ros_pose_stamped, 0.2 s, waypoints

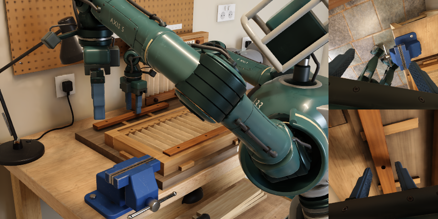R 615 -344 73, 0 0 -100, -88 47 0, 47. L 420 318 347, 0 0 -100, 50 -87 0, 110. Base. Camera 64 991 621, 28 -89 -36, -95 -31 2
right_pose: {position: {x: 0.6155, y: -0.3443, z: 0.0729}, orientation: {x: 0.516, y: -0.857, z: 0.001, w: 0.001}}
right_gripper: {position: 0.0472}
left_pose: {position: {x: 0.4203, y: 0.3175, z: 0.3467}, orientation: {x: -0.966, y: -0.258, z: -0.002, w: 0.001}}
left_gripper: {position: 0.1100}
base: {forward: 0.0000, left: 0.0000, turn_left: 0.000}

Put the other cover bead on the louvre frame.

right_pose: {position: {x: 0.6155, y: -0.3443, z: 0.0609}, orientation: {x: 0.516, y: -0.857, z: 0.002, w: 0.000}}
left_pose: {position: {x: 0.4202, y: 0.3176, z: 0.3468}, orientation: {x: -0.966, y: -0.258, z: -0.002, w: 0.001}}
base: {forward: -0.0002, left: -0.0001, turn_left: 0.000}
